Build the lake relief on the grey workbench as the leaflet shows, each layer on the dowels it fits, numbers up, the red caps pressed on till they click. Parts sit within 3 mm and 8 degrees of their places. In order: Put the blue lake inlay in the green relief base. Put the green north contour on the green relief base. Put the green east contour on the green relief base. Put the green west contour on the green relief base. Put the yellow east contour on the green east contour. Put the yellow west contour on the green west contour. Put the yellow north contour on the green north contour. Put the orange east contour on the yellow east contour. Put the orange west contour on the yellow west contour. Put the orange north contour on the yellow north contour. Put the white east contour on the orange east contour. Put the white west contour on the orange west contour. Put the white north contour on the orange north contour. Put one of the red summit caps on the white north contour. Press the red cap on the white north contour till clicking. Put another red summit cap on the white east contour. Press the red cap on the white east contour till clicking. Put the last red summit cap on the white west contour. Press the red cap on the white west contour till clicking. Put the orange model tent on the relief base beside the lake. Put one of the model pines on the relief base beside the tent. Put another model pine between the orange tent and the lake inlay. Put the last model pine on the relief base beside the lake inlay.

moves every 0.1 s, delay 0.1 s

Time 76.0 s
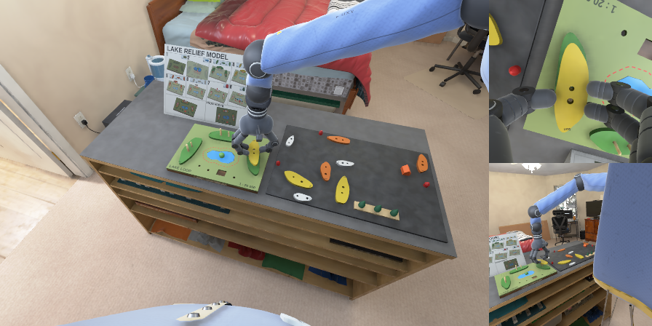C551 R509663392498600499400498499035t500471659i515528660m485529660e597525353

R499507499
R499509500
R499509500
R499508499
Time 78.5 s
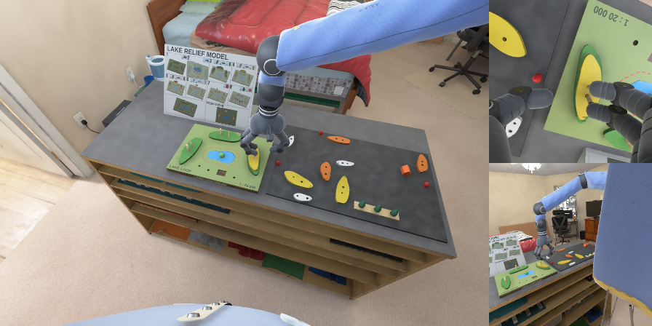C551 R520658387499600500400499503042t500467659i515532660m485532660e606521349

R549499478500508500500e545497477
R549498477500507499500e545498475
R549498477499507499500e544500474
R548498477499508499500e544501472
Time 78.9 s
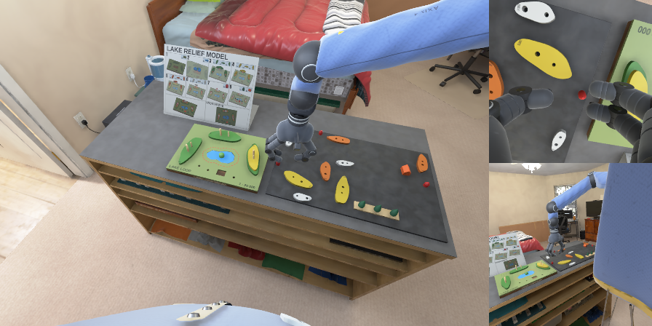C551 R541658377499600500401499515042t500467659i515532660m485532660e625520339

R548499478500508499500e543501470
R549500477500507499500e541502468
R549500477499507499500e541502466
R549501478499508499500e539504465
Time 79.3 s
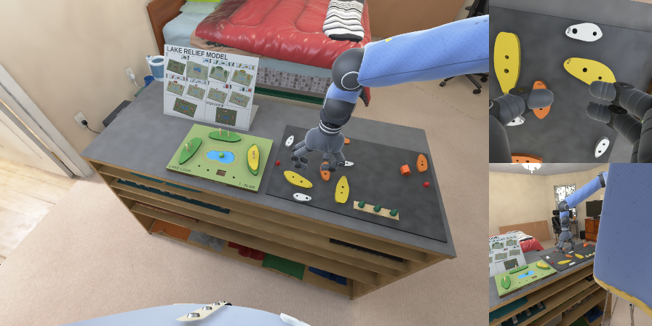C551 R562658368499600500403499525042t500467659i515532660m485532660e644520326

R548504478500508499500e537505464
R544510479500507499500e536513465
R538515482500507499500e535529468
R524517488499505499500e524531480
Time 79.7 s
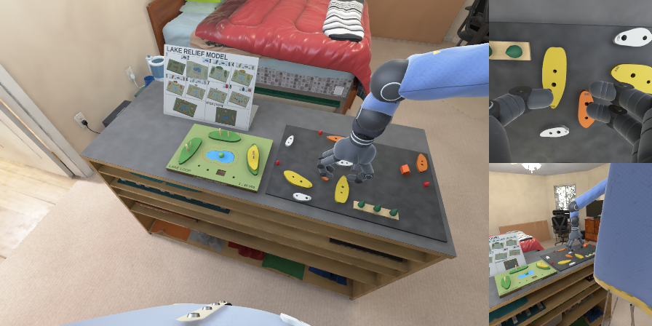C551 R581661359500600500407499536042t500467659i515532660m485532660e660522311

R510515495
R500508499
R498502499
hold
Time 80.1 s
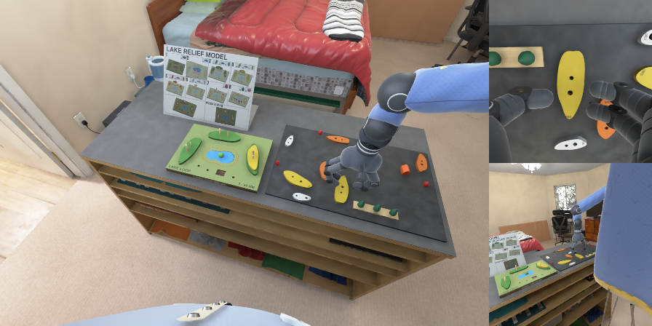C551 R586667357500600499408500539042t500467659i515532660m485532660e665531306

hold
R500505500501501500500
R500512500
R499517500
